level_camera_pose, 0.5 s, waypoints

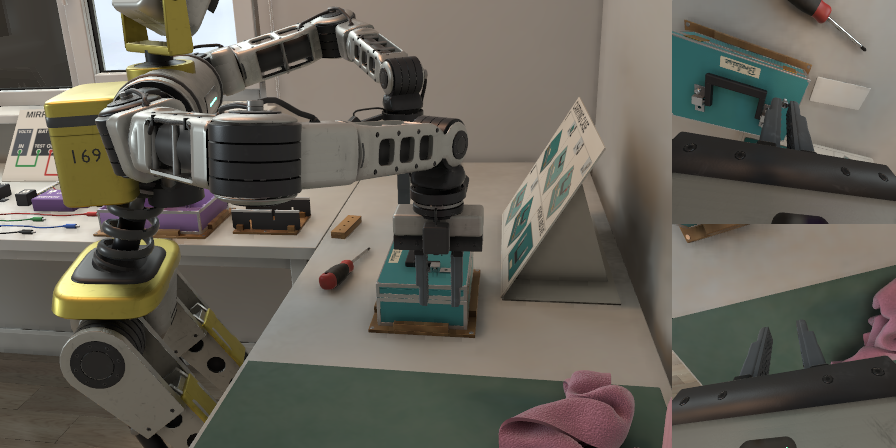R 111 420 849, 0 100 0, 98 0 -22, 30. L 95 388 1180, -1 100 1, 13 0 99, 8. Base. Camera 552, -2 34 94, 100 6 0
R528605462500600500598500478030 L524597545499600501513500599008 B500500500

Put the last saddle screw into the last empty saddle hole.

L536604515500600500520500598007
